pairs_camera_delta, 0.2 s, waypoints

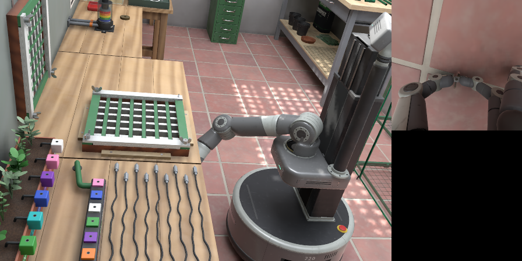R -156 519 2117, -17 84 52, -91 7 -40, 11, tips 0 -19 158, 30 121 160, 0 16 160, -30 125 157. Base. Camera 1600, 13 -83 -54

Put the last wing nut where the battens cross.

position x=+0 y=+0 z=+0 grip=-3 thumb thumb_x=+0 thumb_y=-1 thumb_z=-1 index index_x=+0 index_y=+3 index_z=-3 middle middle_x=+0 middle_y=-2 middle_z=-2 ring ring_x=+0 ring_y=-1 ring_z=+1 | base forward=+0 left=+0 turn_left=+0.0
